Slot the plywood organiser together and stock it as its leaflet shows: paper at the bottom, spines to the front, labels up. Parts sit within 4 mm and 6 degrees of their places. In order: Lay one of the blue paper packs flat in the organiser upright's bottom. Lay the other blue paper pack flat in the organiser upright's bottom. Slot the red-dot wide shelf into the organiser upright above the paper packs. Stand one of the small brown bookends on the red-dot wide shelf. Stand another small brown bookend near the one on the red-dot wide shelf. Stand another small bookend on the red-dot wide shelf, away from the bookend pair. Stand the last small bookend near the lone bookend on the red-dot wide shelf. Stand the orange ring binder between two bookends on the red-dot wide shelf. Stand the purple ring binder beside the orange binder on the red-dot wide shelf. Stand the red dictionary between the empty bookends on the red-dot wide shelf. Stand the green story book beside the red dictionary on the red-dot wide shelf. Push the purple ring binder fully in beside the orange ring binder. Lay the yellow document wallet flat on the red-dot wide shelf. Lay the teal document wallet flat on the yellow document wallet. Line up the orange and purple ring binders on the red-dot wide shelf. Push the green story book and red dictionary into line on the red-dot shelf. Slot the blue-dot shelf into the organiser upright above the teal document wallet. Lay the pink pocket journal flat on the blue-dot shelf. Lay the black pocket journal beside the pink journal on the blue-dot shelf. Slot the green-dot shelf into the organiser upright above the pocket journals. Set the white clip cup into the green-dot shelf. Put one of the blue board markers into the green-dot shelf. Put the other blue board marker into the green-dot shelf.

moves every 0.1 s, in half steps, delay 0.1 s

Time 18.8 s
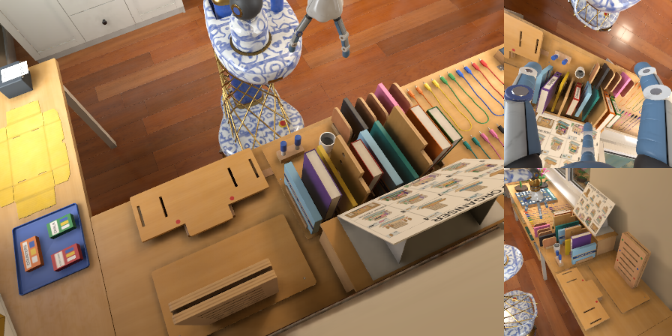C565 R532676421500600500595500531142t500418647i571541647m429541647e483614487

hold
B502496501
B506487503
B512473507
B518461510
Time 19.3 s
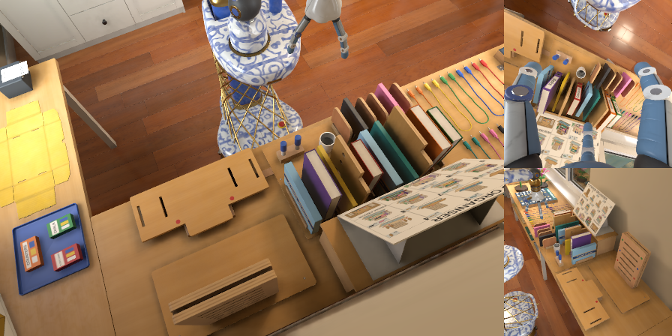C565 R531676420499600500595501532142t500418647i571541647m429541647e481614485

B522452512
B525447513
B526444514
B525446514
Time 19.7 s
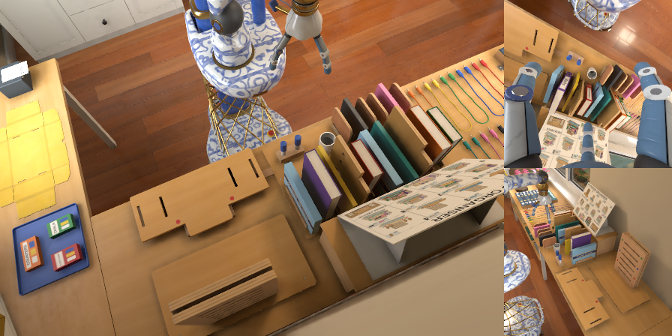C565 R516676406500600500594500535142t500418647i571541647m429541647e467614471

B523451513
B519460511
B513472507
B506486503
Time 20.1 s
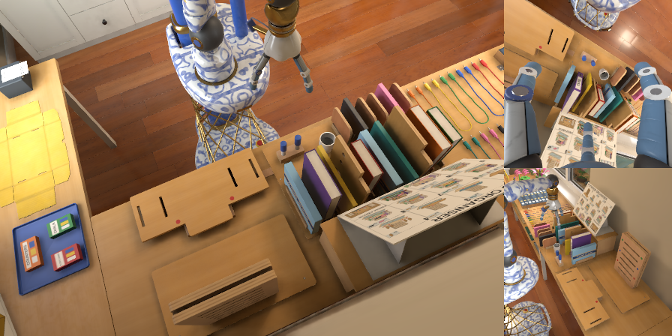C565 R504676392500600500592500538142t500418647i571541647m429541647e452614455

hold
hold
hold
hold
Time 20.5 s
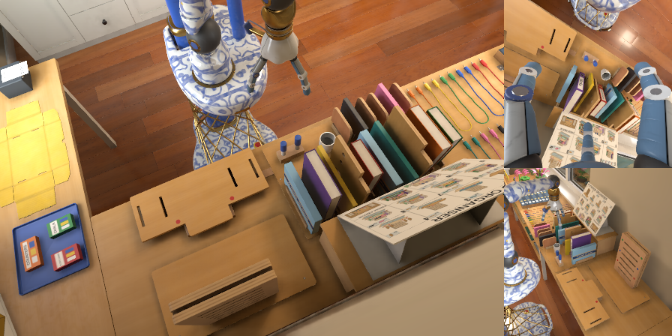C565 R503676391500600500592500539142t500418647i571541647m429541647e449614452

E503499
E519496
E542491
E560488
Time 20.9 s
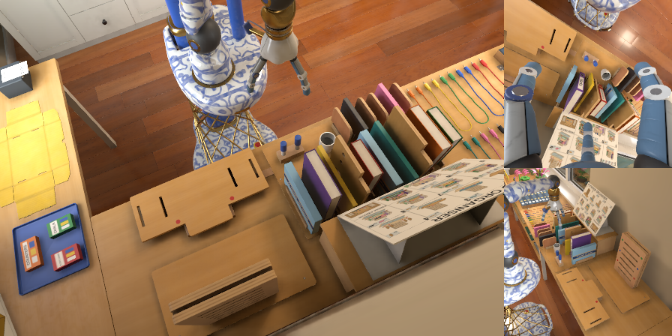C565 R503676391500600500592500539142t500418647i571541647m429541647e449614452

E557488
hold
hold
hold
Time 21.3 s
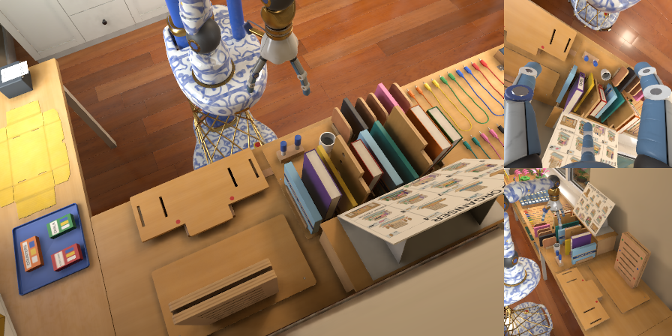C565 R503676391500600500592500539142t500418647i571541647m429541647e449614452

hold
hold
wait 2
R503516482501502503500t500504500i496498500m504498500
R507534462504504506500t500510500i492495500m508495500
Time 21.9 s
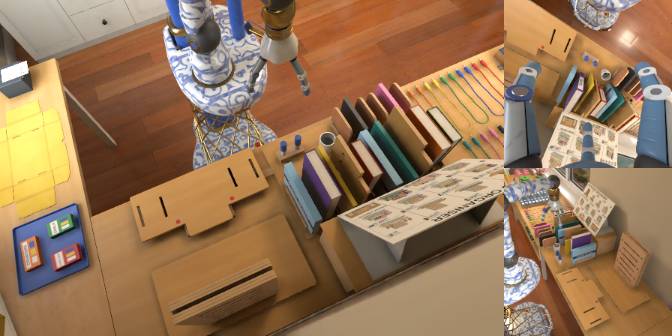C565 R503676391500600500592500539142t500418647i571541647m429541647e449614452

R512552440505506504500t500512500i490494500m510494500
R516560431504504502500t500510500i491495500m509495500
R513566427502502496500t500507500i491495500m509495500
R513570427501500492500t500505500i491495500m509495500
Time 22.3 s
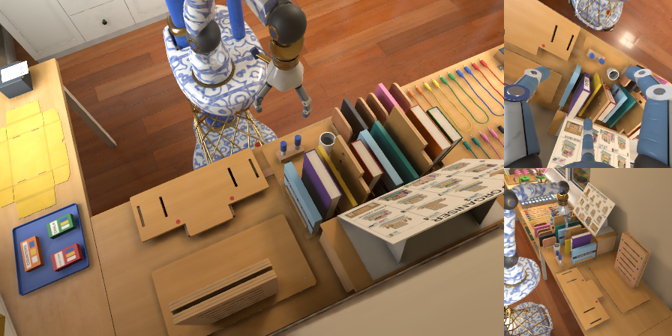C565 R506687379497600504593502536120t500432647i559534647m441534647e459617444

R508574430501500487500t500505500i491495500m509495500
R503574430499500487500t500506500i491495500m509495500
R501576431499502487500t500507500i491495500m509495500
R499578435499502487500t500508500i491494500m509495500
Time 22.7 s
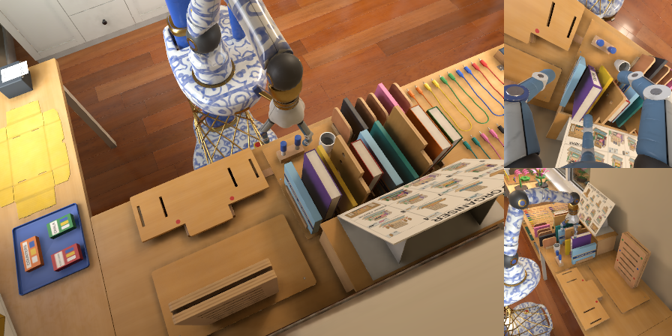C565 R507703364504600505593494536099t500439647i548528647m452528647e467621433

R498580436499502487500t500508500i490494500m510494500
R498580438499500487500t500508500i490494500m510494500
R500582439497500486500t500508500i489494500m510494500
R507582442497500486500t500508500i490495500m510494500
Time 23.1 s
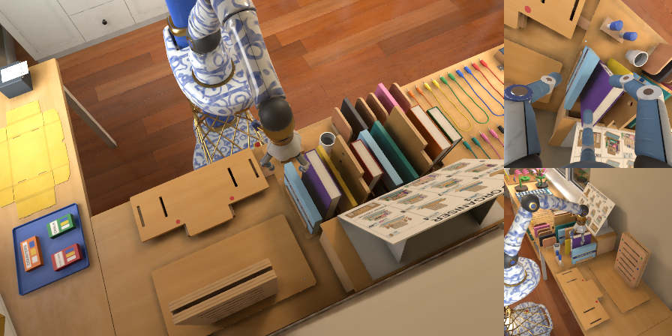C565 R507720351513599505593486535074t500449647i537521647m463521647e472628421

R519578449496498488500t500511500i495497500m505497500
R531570461495496487500t500512499i496498499m504498499
R536550476495494487500t500505499m502499499
R535530489496494490500t500505498i490494497m510494497e515520485
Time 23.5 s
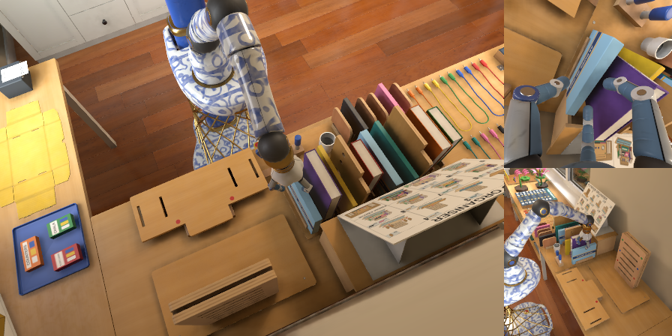C565 R512736341522598504590478537055t500462647i529517647m470517647e474637409

R523512497t500502500i499500500m501500500e513510495
R511504500t500504501m499501501
Rt500503501i504502501
Rt500505499i494496498m506496498
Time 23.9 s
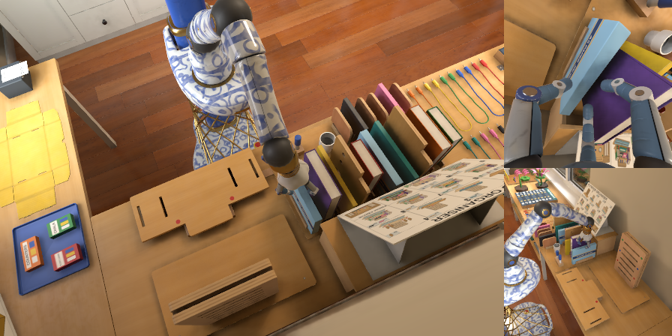C565 R516738340525597503589476539049t500465647i527516646m473516646e476640407

Rt500501500i501500500m499500500
hold
hold
R504520502
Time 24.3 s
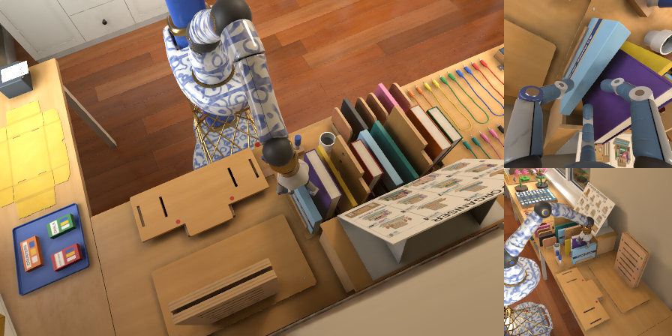C565 R516738340525597503589476539047t500467646i527515646m473516646e476640407

R508540501500498500500
R510546502
R510540502
R508534501
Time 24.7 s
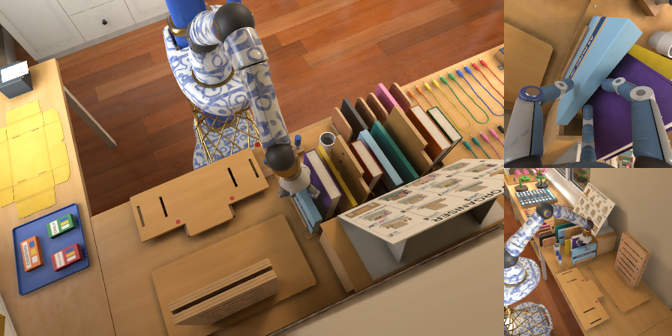C565 R518746341525597504588476540049t500467647i528517646m472516647e478642404

R506528500
R504516500
hold
hold
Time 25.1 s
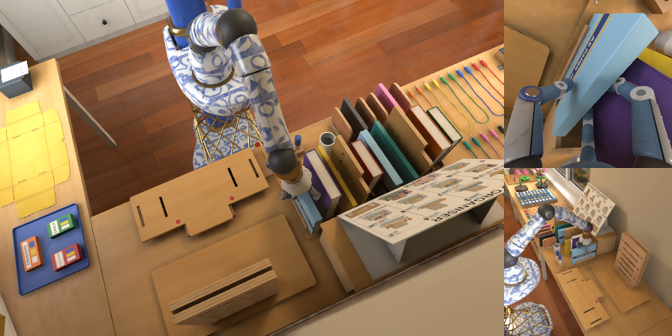C565 R519751341525597504588476540049t500467647i528516646m472516647e479645403

Rt500503500i498499500m502499500
Rt500503499i497498499m504498499
Rt500510497i488493496m513493495
Rt500501500i500500501m501500500
Rt500507498i492495497m508495497
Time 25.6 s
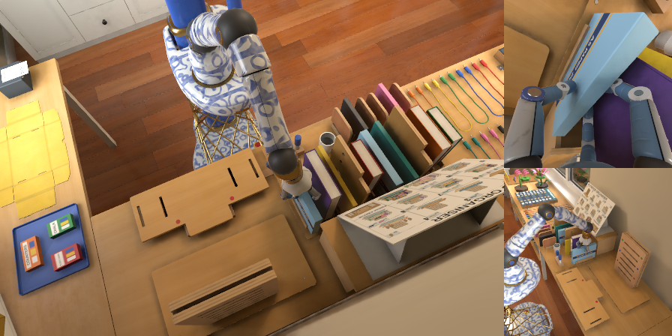C565 R519751341525597504588476540036t500472645i522513645m479513644e479645403

Rt500509497i490494496m509494496
Rt500511496i487492494m513492494
Rt500518493i482488490m518488490
Rt500520492i482487489m518487489
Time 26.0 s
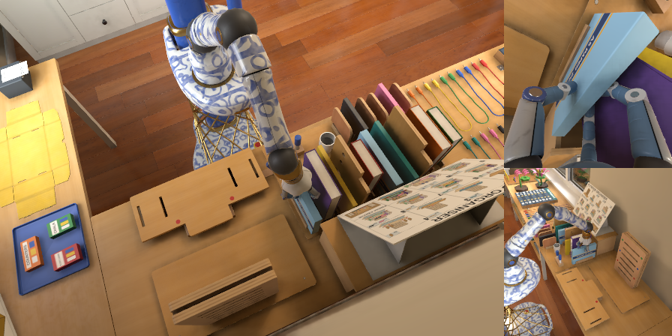C565 R519751341525597503588476540030t500473645i517512643m483512643e479645403

Rt500523490i482486488m518486488
Ri485486490m515486490
Ri488487491
hold
hold
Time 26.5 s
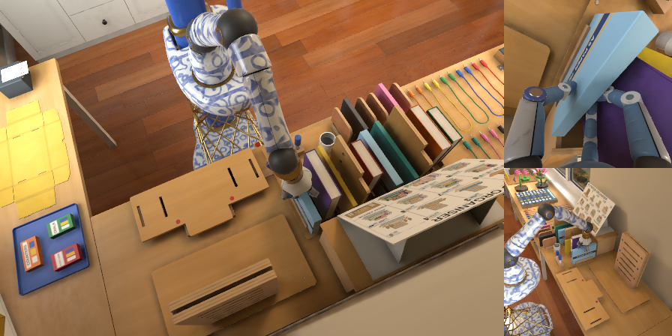C565 R519751341524597503589477540020t500473645i508511641m493511641e479645403

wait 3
R500490504498500504500
R500480506495502511500
R498466510494502510500
R497458512495500507500
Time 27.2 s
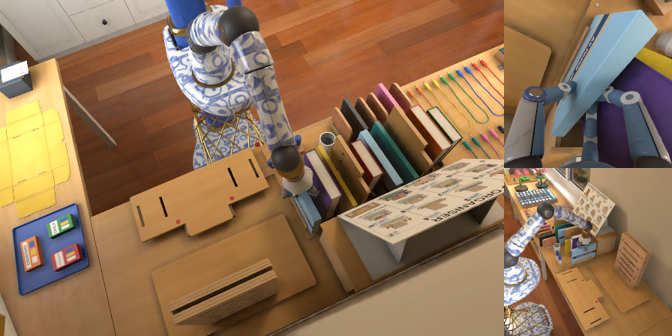C565 R518750341520598502590481540019t500473646i507511641m493511641e481644405

R494450508497500507500
R494452504499500508500
R493460501495500511500
R490470502494500515500
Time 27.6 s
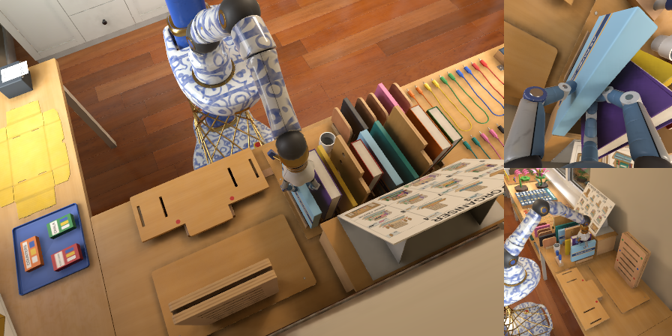C565 R518741343515599499591487540018t500473646i507510640m494510640e481640410

R491472501493502517500
R492474499494502515500
R494482498
R497490501498500504500
